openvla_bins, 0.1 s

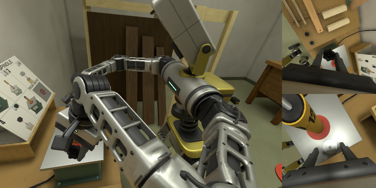R -305 137 681, -12 96 23, -99 -13 2, 70. L -183 158 380, -39 81 45, -86 -49 14, 36. Base. Camera 695, 10 -85 -52

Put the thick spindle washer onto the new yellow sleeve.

127 132 131 128 127 127 162 128 128 128 128 128 128 58 128 128 128
